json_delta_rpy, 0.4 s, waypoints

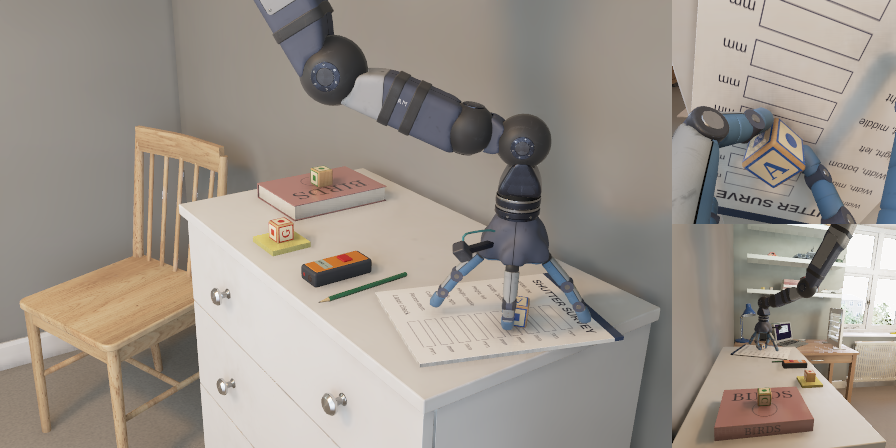R 401 -136 21, 1 0 -100, 32 95 0, 31, tips 0 -23 147, 103 0 138, -1 24 147, -103 0 138. Base. Camera 69 -1095 556, 8 92 -38, 100 -9 0

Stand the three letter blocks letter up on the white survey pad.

{"arm": {"position": {"x": -0.2, "y": -0.3, "z": -1.1}, "rotation": {"roll": 0.0, "pitch": 0.4, "yaw": 0.0}, "grip": 0.23, "thumb": {"thumb_x": 0.0, "thumb_y": -1.6, "thumb_z": 0.1}, "index": {"index_x": 0.7, "index_y": 0.0, "index_z": -0.8}, "middle": {"middle_x": 1.2, "middle_y": 2.1, "middle_z": 0.0}, "ring": {"ring_x": -0.7, "ring_y": 0.0, "ring_z": -0.8}}, "base": {"forward": -0.1, "left": 0.1, "turn_left": 0.0}}
